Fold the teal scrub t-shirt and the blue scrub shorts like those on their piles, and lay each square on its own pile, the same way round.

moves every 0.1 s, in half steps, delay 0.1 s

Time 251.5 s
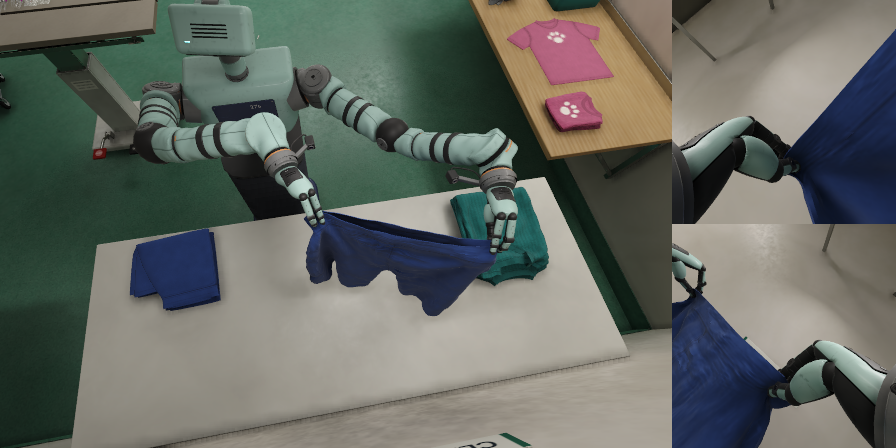C568 R489641306537570440530429436000t514531605i519542605m503537604e394649358 L573641292499557418505582557000t515469605i519457606m504463604e535675385

hold
hold
hold
B499502495
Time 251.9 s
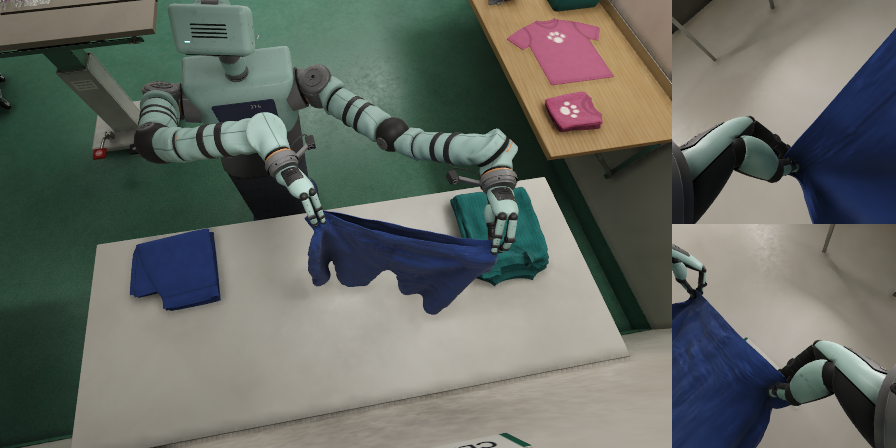C568 R489641306538570440530429436000t514531605i519542605m503537604e394649358 L573641292500557418505582557000t515469605i519457606m504463604e535675385

B497506487
B495509479
R497494506 B493513471
B492517462
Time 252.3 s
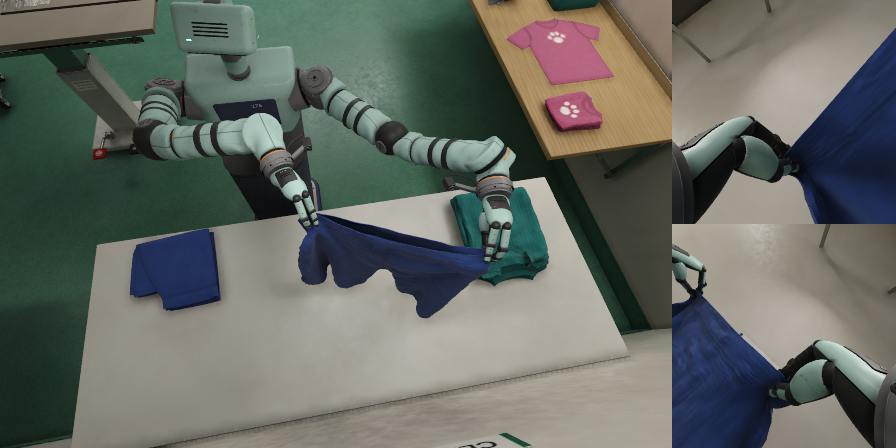C568 R485642305535570438527429435000t514531605i519542605m503537604e393649361 L568641287496557418507582557000t515469605i519457606m504463604e535675383

B490520454
B489523447
B487526441
B486529435
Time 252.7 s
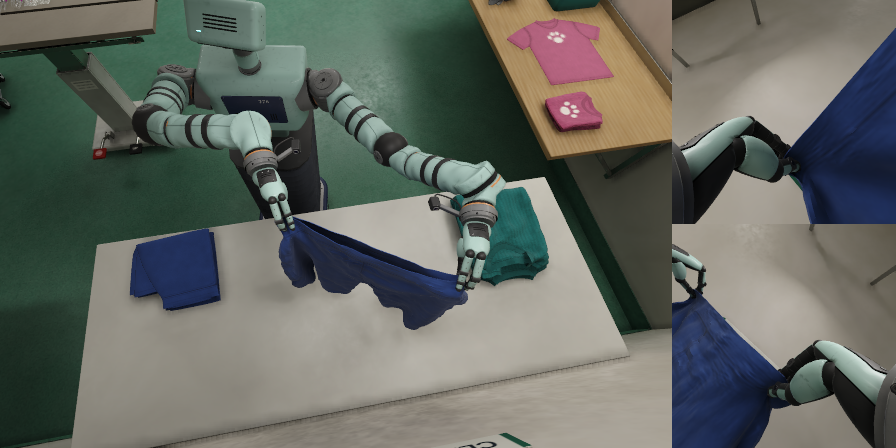C568 R473641303525570433517429432000t514531605i519542605m503537604e390649371 L552641273483557420516582555000t515468605i519456606m504463604e534675373

B486531430
B485532427
B484533424
B484535422
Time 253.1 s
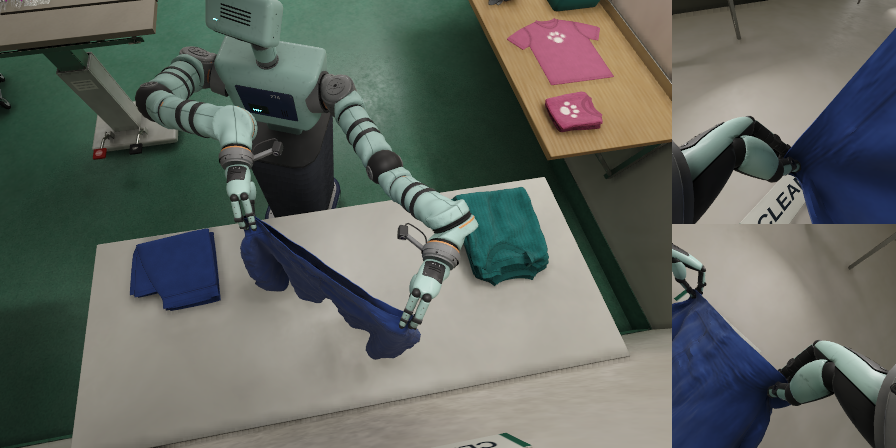C568 R451641304507570429499429429000t514531605i519542605m503537604e388649392 L520641255464557426529582549000t516468605i519456606m504464604e527675355

B484536421
B484535421
B484534422
L497496506500500500500 B485534424
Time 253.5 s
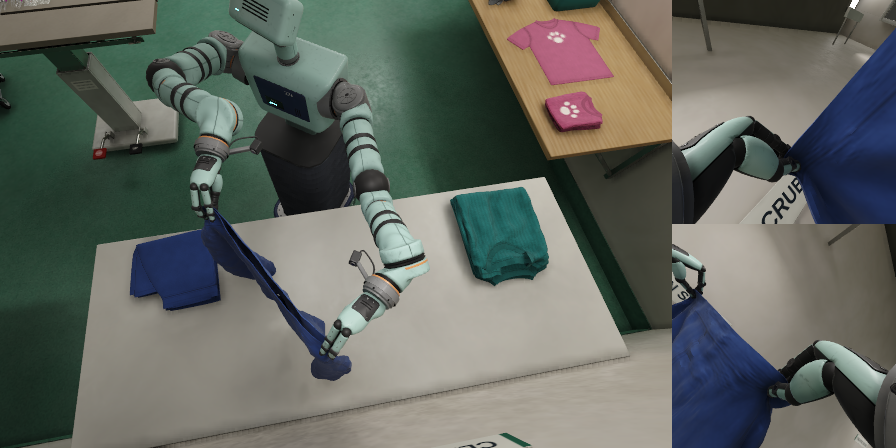C568 R433641309492570429484429431000t514531605i519542605m503537604e390649406 L491641246449557436539582542000t516468605i519456606m504464603e520675344

B485533427
L500496504 B486531430
B487528435
B487526441
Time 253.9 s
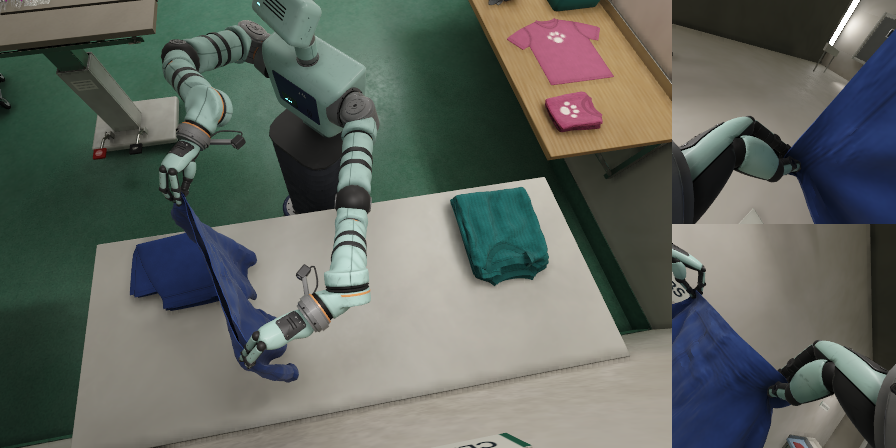C568 R415641319475570433468429437000t514531605i519542605m503536604e398649427 L455641244435557451548582531000t516468605i519456606m504465603e505675331

Lm501509494 B488523448
B490520455
B492516463
B494513470
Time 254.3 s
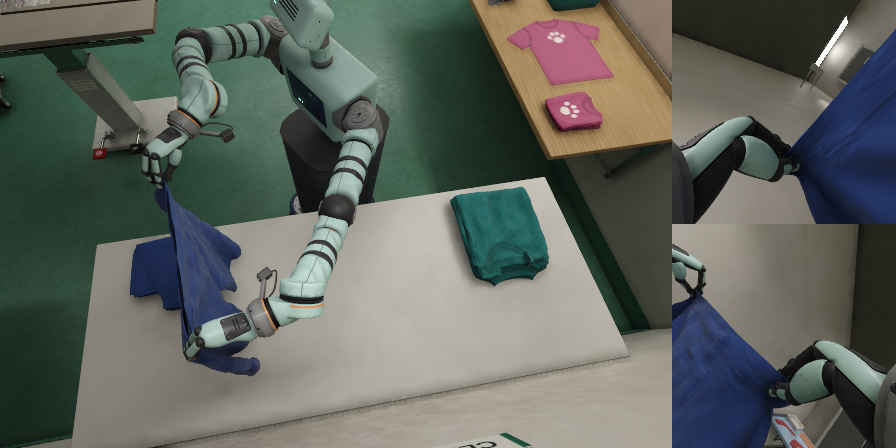C568 R406641328465570438459429443000t514531605i519542605m503536604e404649436 L434641247428557461552582524000t516468605i519456606m504465603e497675326

B496509479
B497505488
R499496508498498500500
hold
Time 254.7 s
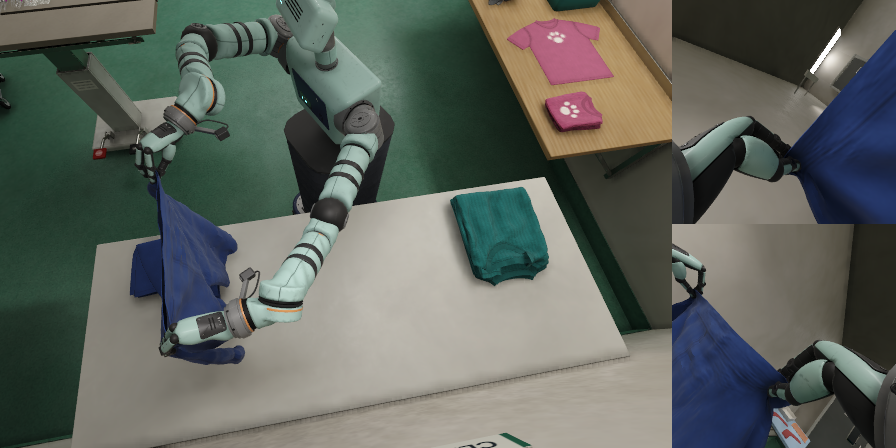C568 R403641330463570439457429445000t514531605i519542605m503536604e406649439 L428641249427557464553582522000t516468605i519456606m504466603e494675325

hold
hold
hold
L503496504
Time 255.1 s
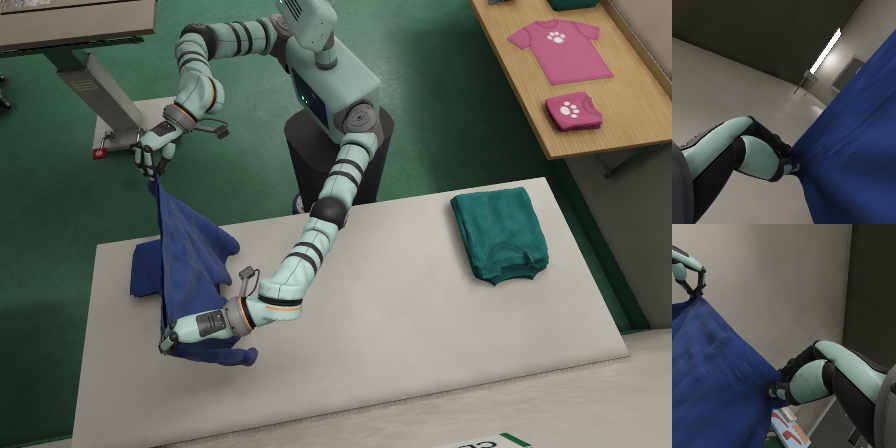C568 R402641330463570439457429445000t514531605i519542605m503536604e406649439 L428641249427557464553582522000t516468605i519456606m504466603e494675325

R502496504
hold
hold
hold
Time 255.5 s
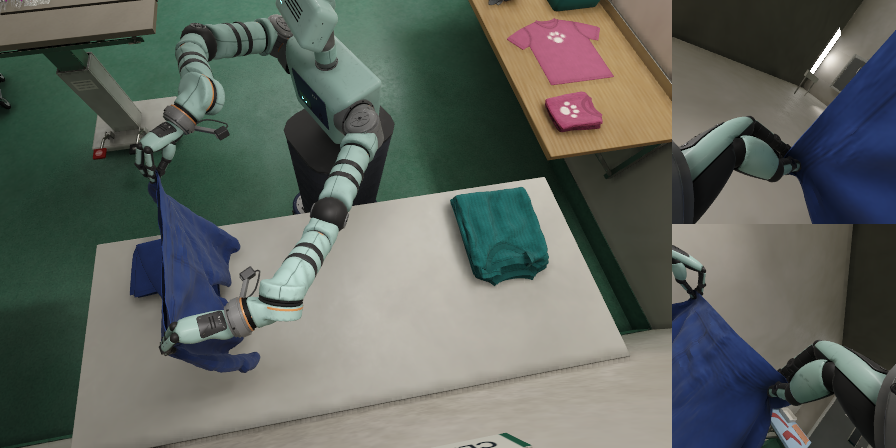C568 R403641330463570439457429445000t514531605i519542605m503536604e406649439 L428641249427557464553582522000t516468605i519456606m504466603e494675325

hold
hold
hold
hold
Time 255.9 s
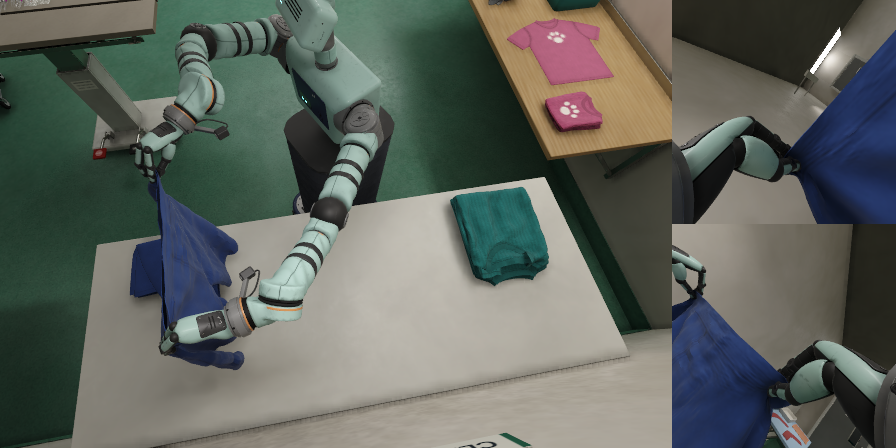C568 R403641330463570439457429445000t514531605i519542605m503536604e406649439 L428641249427557464553582522000t516468605i519456606m504466603e494675325

hold
hold
hold
hold
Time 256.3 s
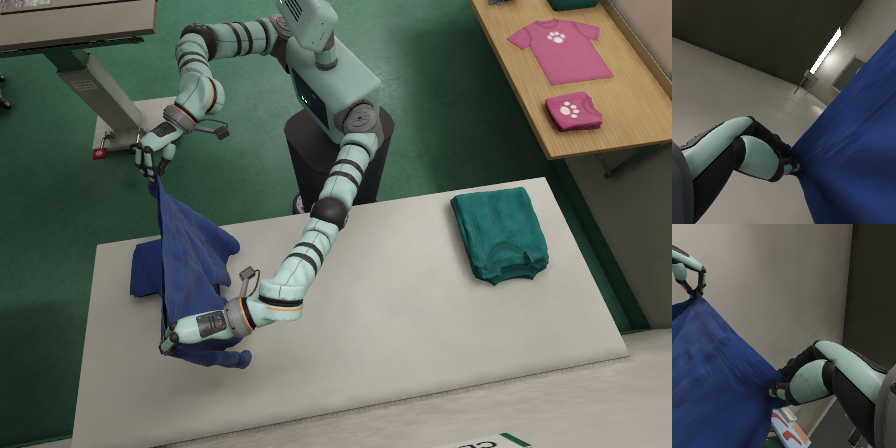C568 R403641330463570439457429445000t514531605i519542605m503536604e406649439 L428641249427557464553582522000t516468605i519456606m504466603e494675325

hold
hold
hold
hold
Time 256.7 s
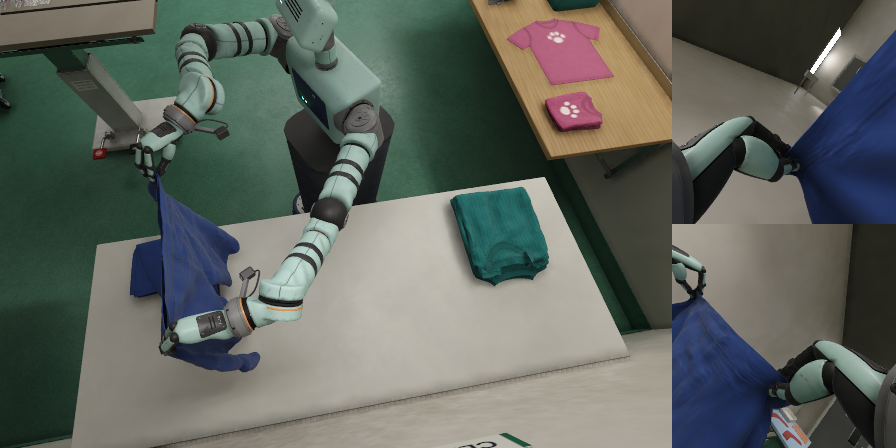C568 R403641330463570439457429445000t514531605i519542605m503536604e406649439 L428641249427557464553582522000t516468605i519456606m504466603e494675325

hold
hold
hold
hold
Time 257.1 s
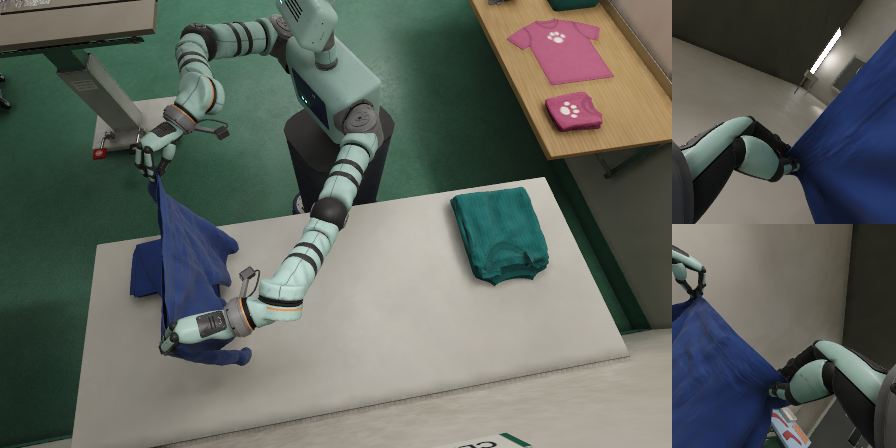C568 R403641330463570439457429445000t514531605i519542605m503536604e406649439 L428641249427557464553582522000t516468605i519456606m504466603e494675325

hold
hold
hold
hold
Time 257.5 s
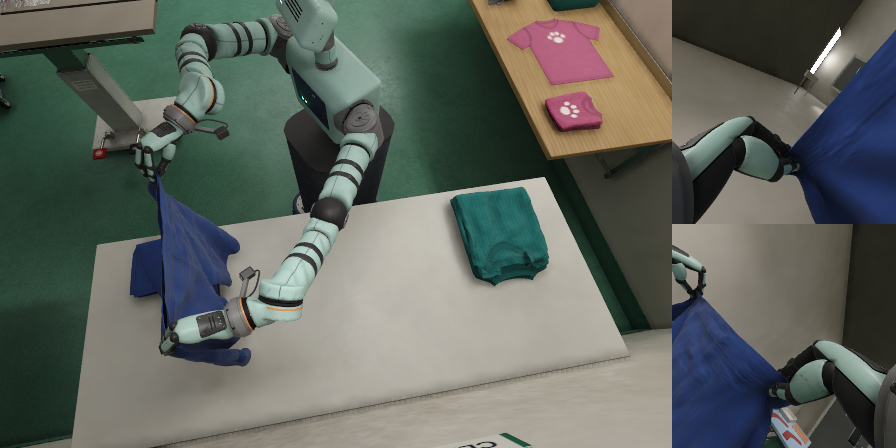C568 R403641330463570439457429445000t514531605i519542605m503536604e406649439 L428641249427557464553582522000t516468605i519456606m504466603e494675325

hold
hold
hold
hold
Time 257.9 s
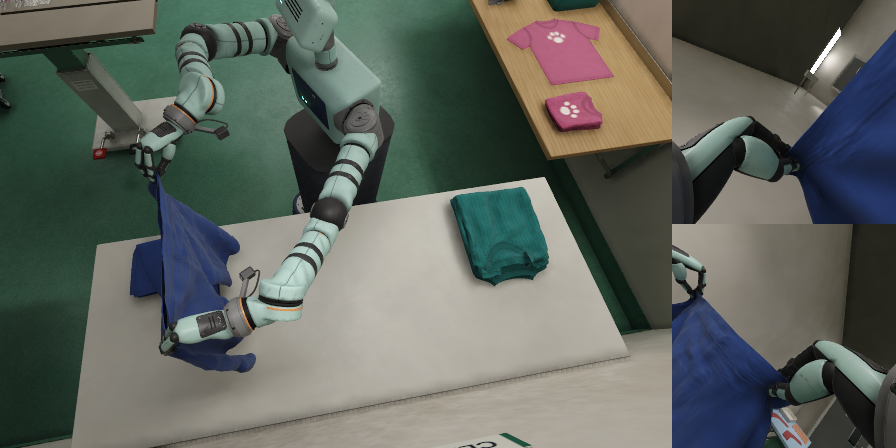C568 R403641330463570439457429445000t514531605i519542605m503536604e406649439 L428641249427557464553582522000t516468605i519456606m504466603e494675325

hold
hold
hold
hold
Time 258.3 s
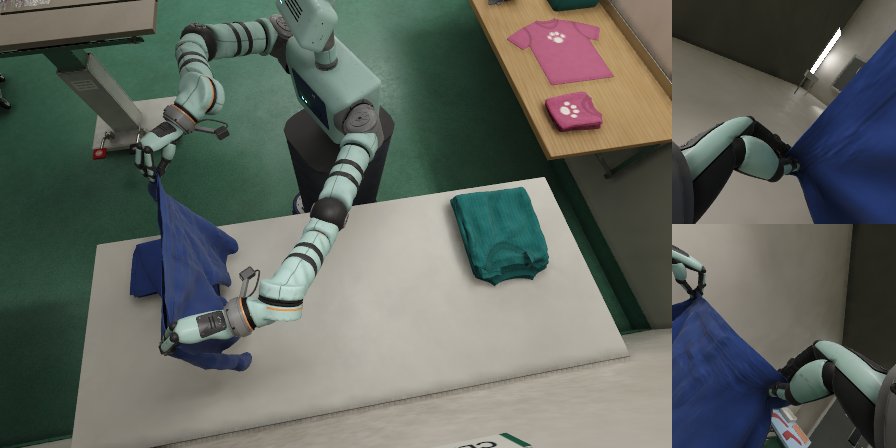C568 R403641330463570439457429445000t514531605i519542605m503536604e406649439 L428641249427557464553582522000t516468605i519456606m504466603e494675325

hold
hold
hold
hold
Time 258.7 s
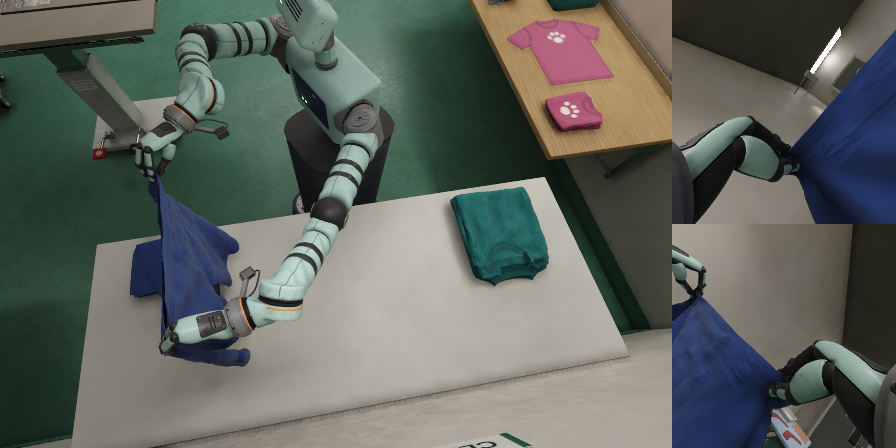C568 R403641330463570439457429445000t514531605i519542605m503536604e406649439 L428641249427557464553582522000t516468605i519456606m504466603e494675325

hold
hold
hold
hold
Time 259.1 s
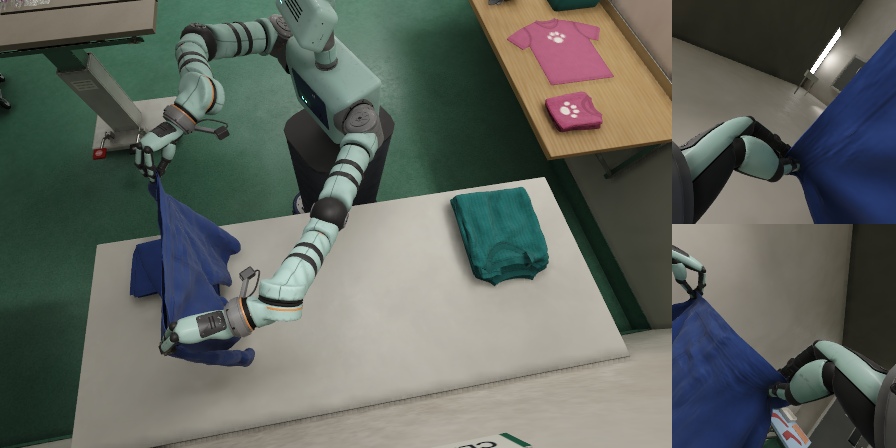C568 R403641330463570439457429445000t514531605i519542605m503536604e406649439 L428641249427557464553582522000t516468605i519456606m504466603e494675325

hold
hold
hold
hold
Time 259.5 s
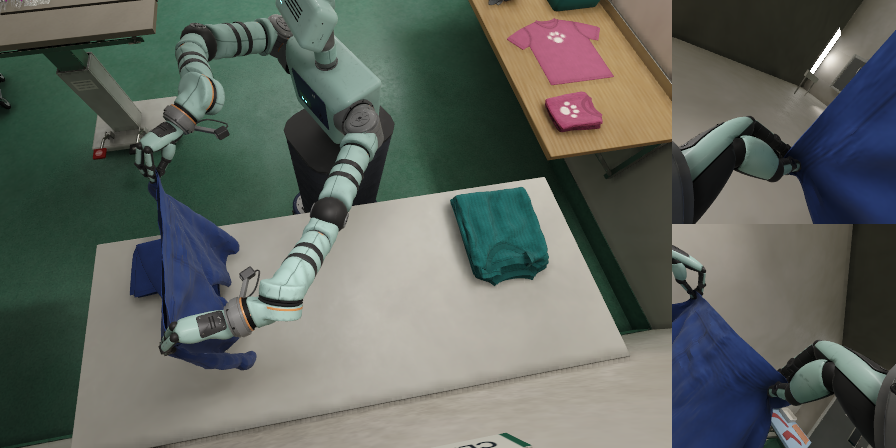C568 R403641330463570439457429445000t514531605i519542605m503536604e406649439 L428641249427557464553582522000t516468605i519456606m504466603e494675325

hold
hold
hold
hold
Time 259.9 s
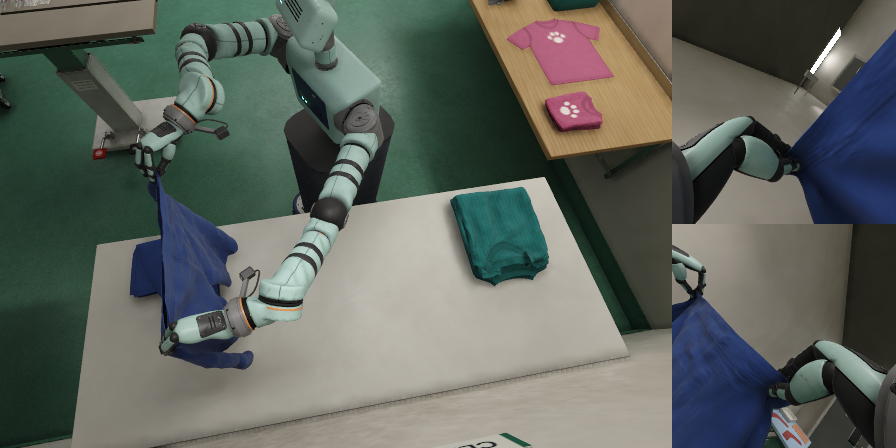C568 R403641330463570439457429445000t514531605i519542605m503536604e406649439 L428641249427557464553582522000t516468605i519456606m504466603e494675325

hold
hold
hold
hold
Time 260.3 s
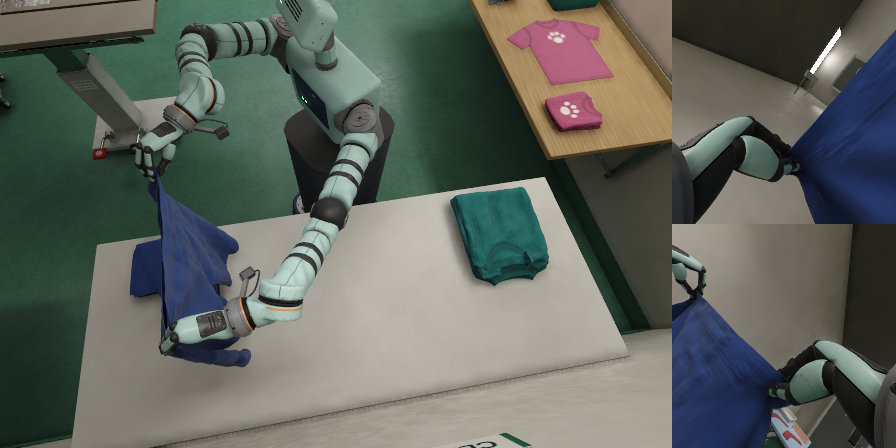C568 R403641330463570439457429445000t514531605i519542605m503536604e406649439 L428641249427557464553582522000t516468605i519456606m504466603e494675325

hold
hold
hold
hold
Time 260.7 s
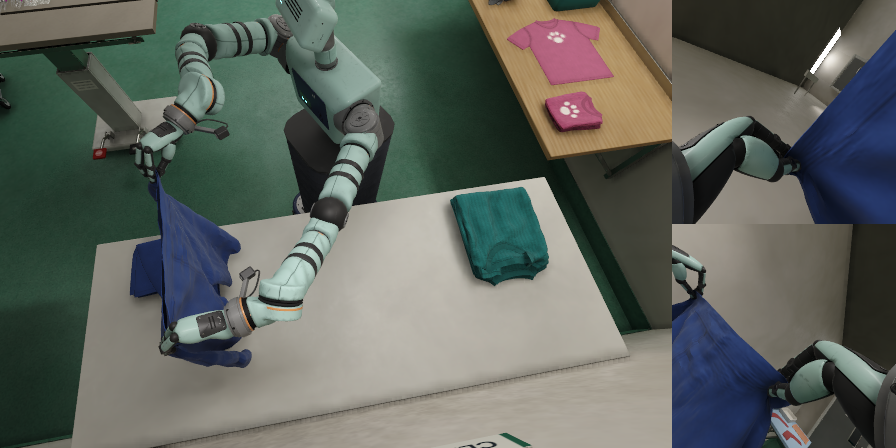C568 R403641330463570439457429445000t514531605i519542605m503536604e406649439 L428641249427557464553582522000t516468605i519456606m504466603e494675325

hold
hold
hold
hold
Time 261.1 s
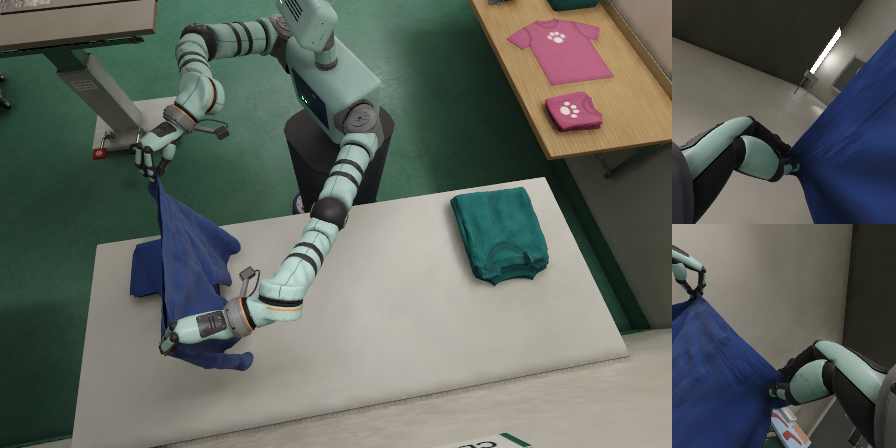C568 R403641330463570439457429445000t514531605i519542605m503536604e406649439 L428641249427557464553582522000t516468605i519456606m504466603e494675325

hold
hold
hold
hold
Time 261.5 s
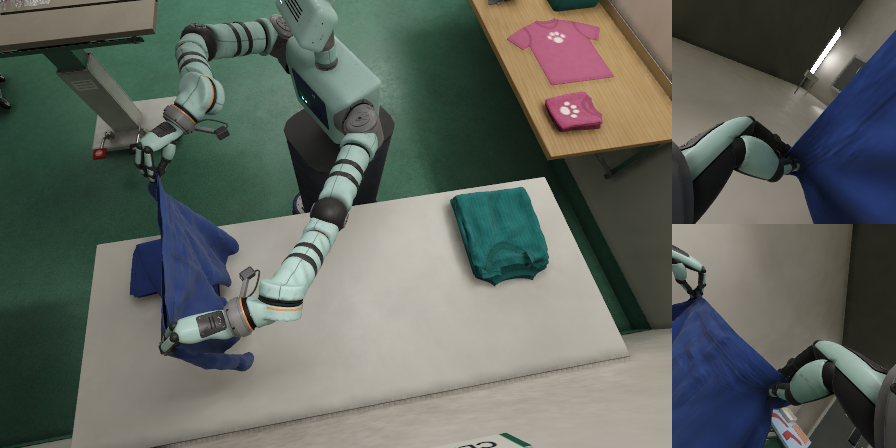C568 R403641330463570439457429445000t514531605i519542605m503536604e406649439 L428641249427557464553582522000t516468605i519456606m504466603e494675325

hold
hold
hold
hold
hold
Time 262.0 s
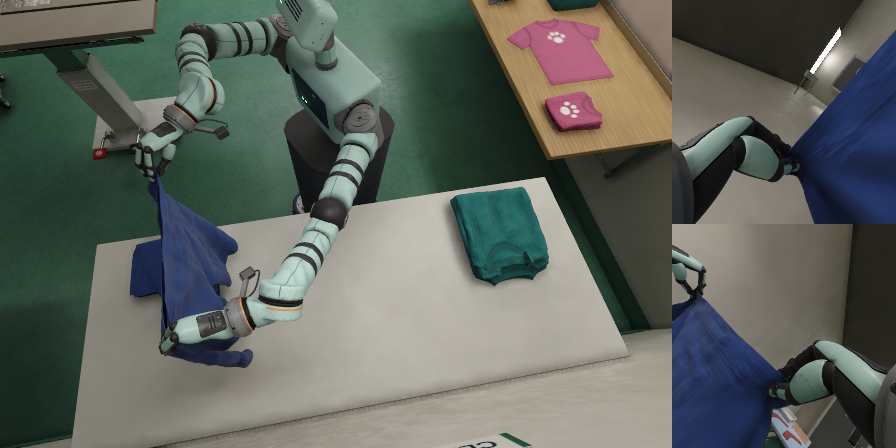C568 R403641330463570439457429445000t514531605i519542605m503536604e406649439 L428641249427557464553582522000t516468605i519456606m504466603e494675325

hold
hold
hold
hold
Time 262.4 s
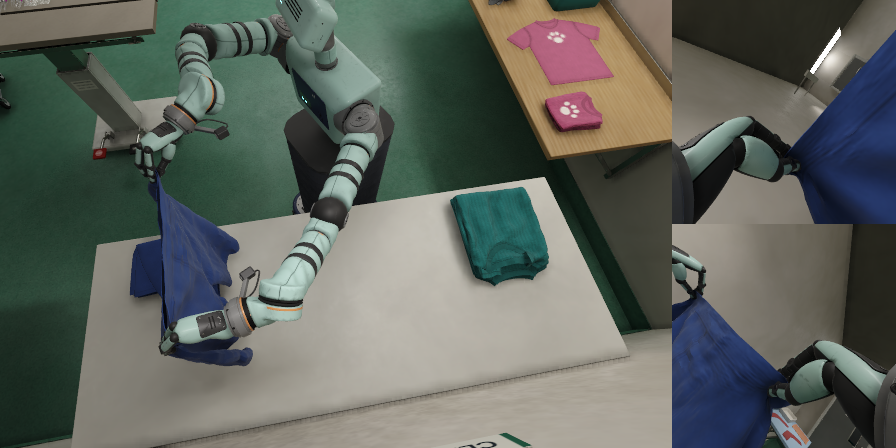C568 R403641330463570439457429445000t514531605i519542605m503536604e406649439 L428641249427557464553582522000t516468605i519456606m504466603e494675325

hold
hold
hold
hold
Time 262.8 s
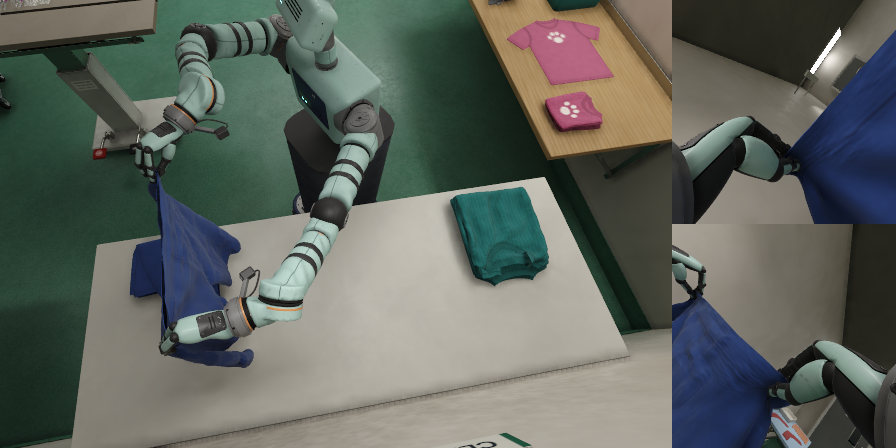C568 R403641330463570439457429445000t514531605i519542605m503536604e406649439 L428641249427557464553582522000t516468605i519456606m504466603e494675325

R503508506 L503510506
R505522505 L503524504500502498500
R508536501 L506534503500504498500
R510544501500502498500 L508542503500504498500
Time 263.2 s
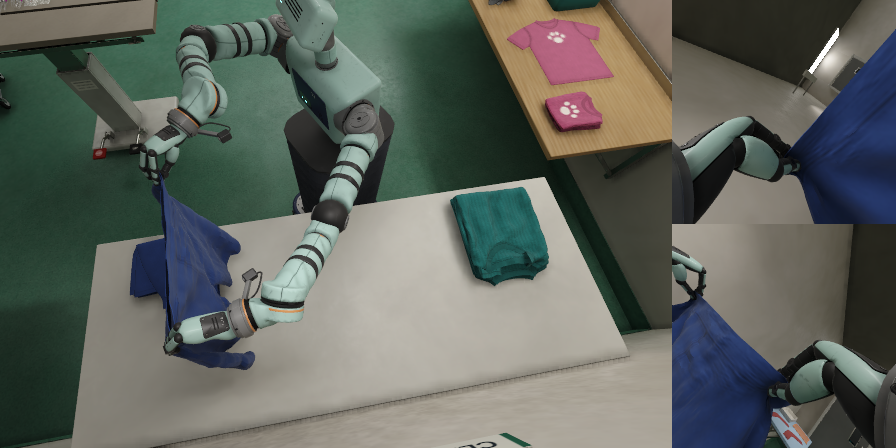C568 R403647330463570438457429445000t514531605i519542605m503536604e404652438 L429647249427558465554581521000t516468605i519456606m504466603e495680324

R514548504502502498500 L512550503500504498500
R517550506 L513552506500506498500
R519548508502500498500 L517548508500506498500
R521544511e497514496 L519544510500506498500
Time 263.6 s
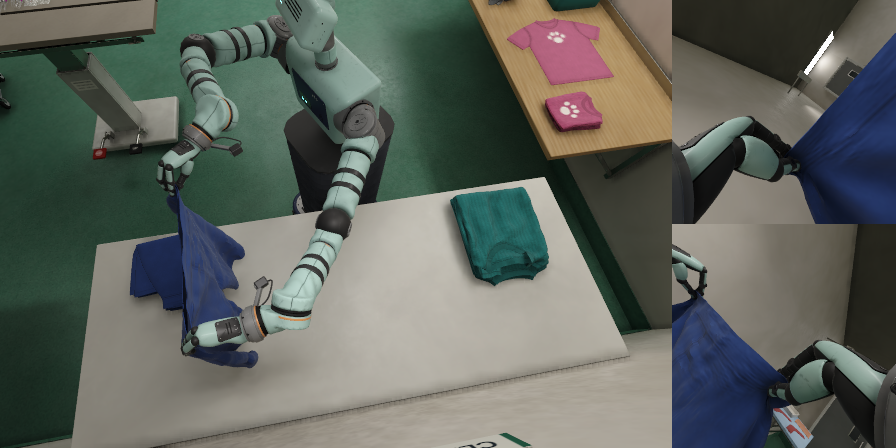C568 R407659330464571440456430444000t514531605i519542605m503536604e402657437 L431659249426560468556580520000t516468605i519456606m504466603e498690323

R523538513 L521538513500506498500
R523532513502502498500 L523532513500506498500
R523526513 L523526513500506496500
R526520515502500498500 L523520513502506496500
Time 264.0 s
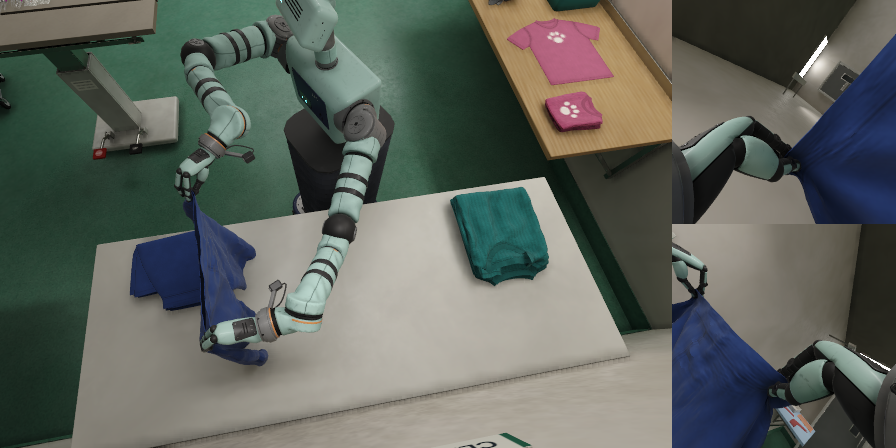C568 R411666331464572441455431444000t514531605i519542605m503536604e402659437 L435666250426561471558579518000t516468605i519456606m504466603e500697323

R528516519502498498500 L526516517
R529514524 L529514524500504498500
R533512530500496500500 L531512530
R534512536e493502505 L536510535500504498500
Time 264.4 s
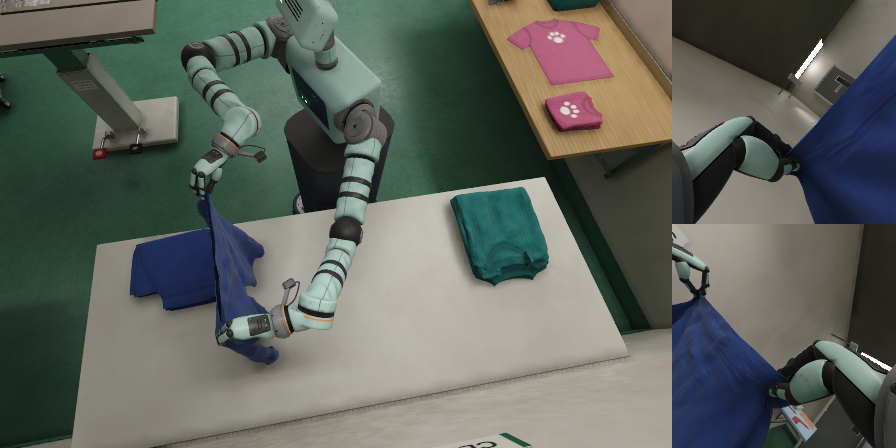C568 R418671336465573441455432442000t514531605i519542605m503536604e400661437 L442672255427562474560578517000t516468605i519456606m504466603e507705323

R537510541500498498500e493496509 L540508539500504498500
R539506543502496498500 L539506543500504498500
R537504543 L539502543500504498500
R533502540 L535502541
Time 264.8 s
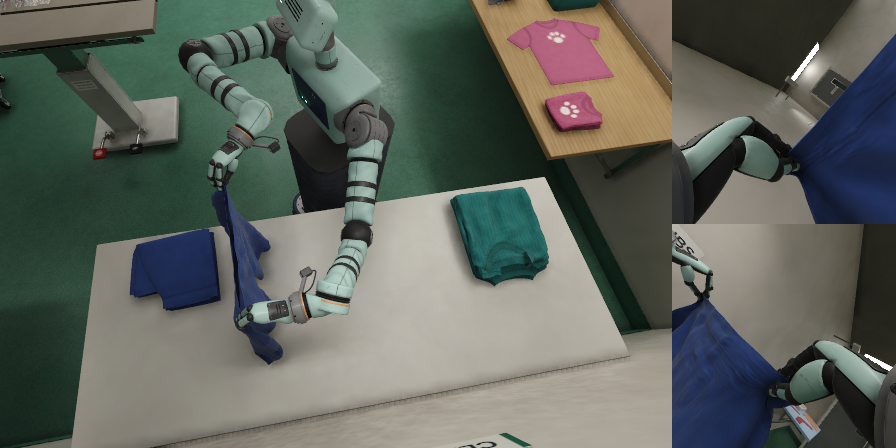C568 R426674344467573441456432441000t514531605i519542605m503536604e399660439 L450674263427564475562577515000t516468605i519456606m504466603e515714325

R528498534500498500500 L530498534
R521498527 L521496527500504500500
R512498518 L510496515
hold
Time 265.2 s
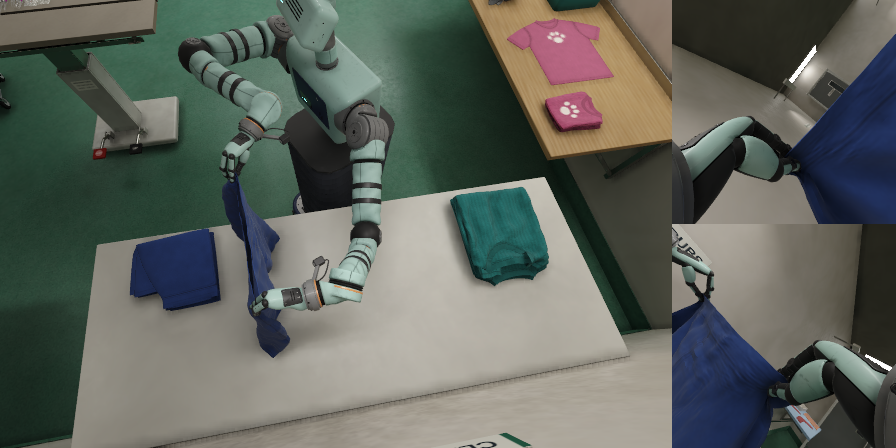C568 R431674349468573440457432440000t514531605i519542605m503536604e399660439 L455674268427564477562577514000t516468605i519456606m504466603e520717326

L502496504
hold
hold
hold
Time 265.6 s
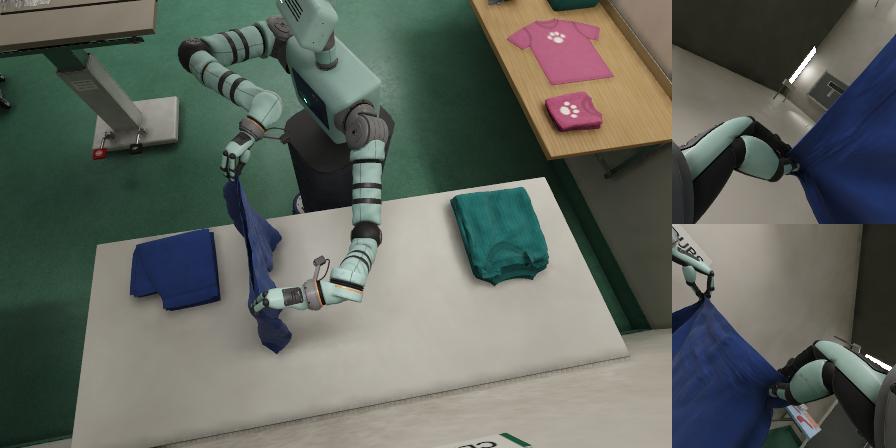C568 R431674349468574440457433440000t514531605i519542605m503536604e399660439 L455675268427564477562577514000t516468605i519456606m504466603e520717326

hold
hold
hold
hold
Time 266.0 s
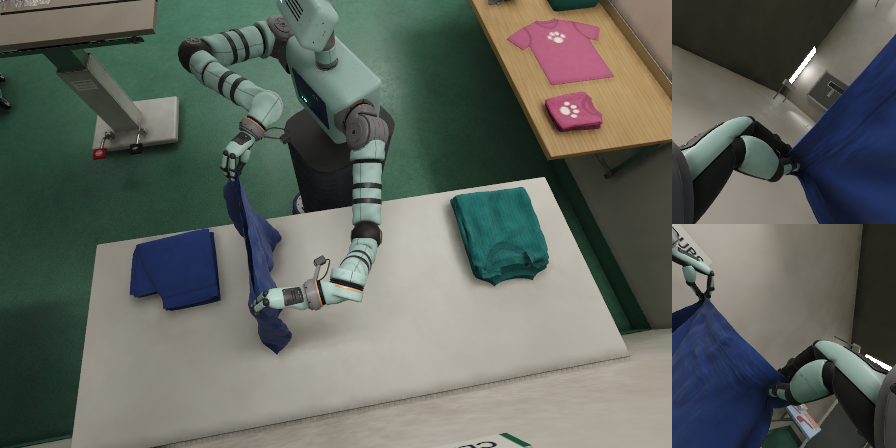C568 R431674349468574440457433440000t514531605i519542605m503536604e399660439 L455675268427564477562577514000t516468605i519456606m504466603e520717326

R509500507500498500500 L509500507
R519508512500496500500 L519506510500500498500e505510505
R528514516500494498500 L529512514500502498500
R534518516502494498500e507500493 L534516516
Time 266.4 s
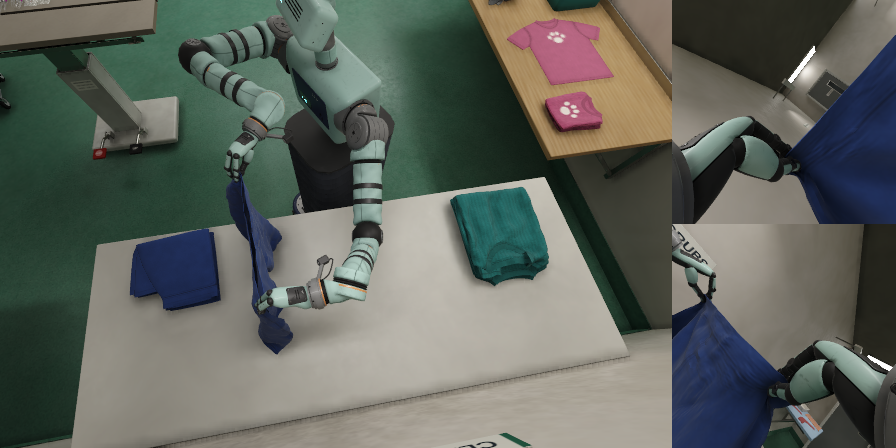C568 R435677351470574440458433439000t514531605i519542605m503536604e399661438 L459677270427564477563576514000t516468605i519456606m504466603e522719327

R538522519502494500500 L538522517500502498500
R542526521500492500500 L542526517500504498500
R540528519500492498500 L542530519
R538528519502492498500 L540528519500502498500
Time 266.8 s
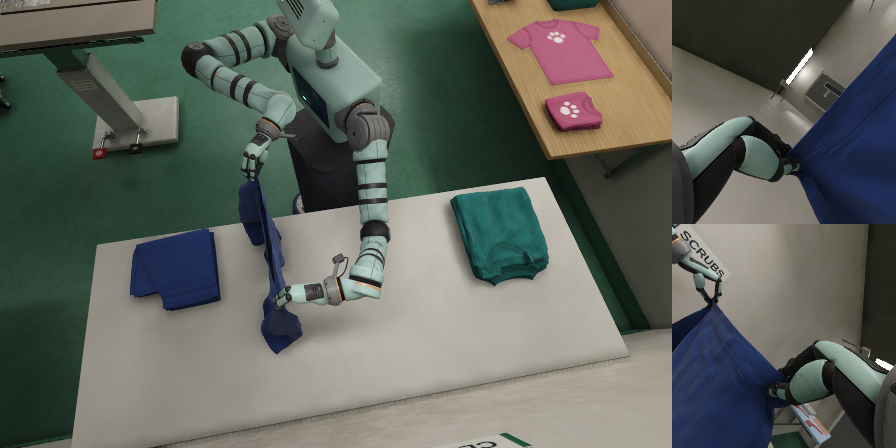C568 R443682354473574439461433437000t514531605i519542605m503536604e400662437 L467682273427565479564576513000t516468605i519456606m504466603e528723329

R540530519502492498500 L540528517
R540530517502492498500 L540530517500502496500e522524515
R540530517502494498500e514512484 L540532515
R539530515502494498500e518506484 L541532513500502496500
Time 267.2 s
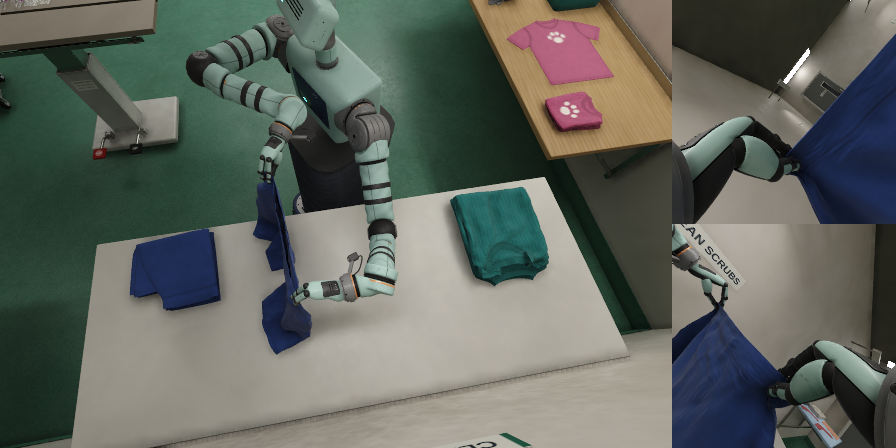C568 R451690357477576439464435433000t514531605i519542606m503536604e402666434 L475690276428566479565575513000t516468605i519456606m504466603e534729334

R539532513504492498500e516512484 L541532511
R539534511504494498500 L539532511500500496500
R535532510502494498500 L535530508
R529526508502494500500 L532526506500500496500
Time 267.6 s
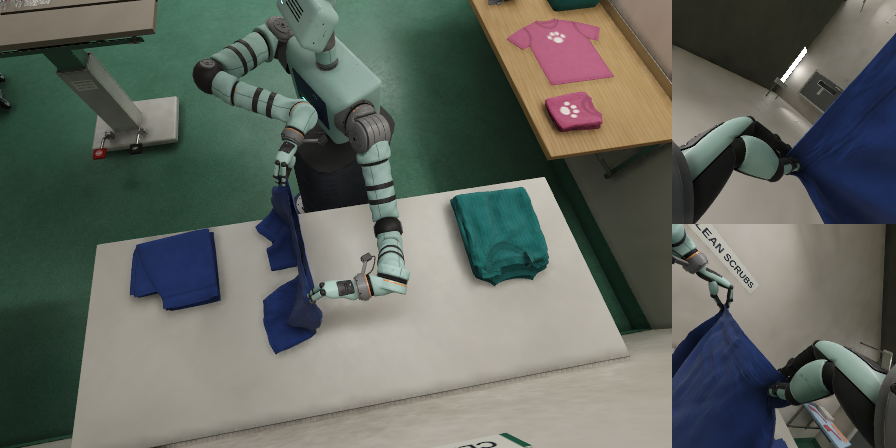C568 R460698358481577440466437430000t514531605i519542606m503536604e407669430 L484698277430568479567573513000t516468605i519456606m504466603e539734338

R523522507502496500500 L526522505
R519516508 L518516504
R509506507500498498500 L509506505
hold
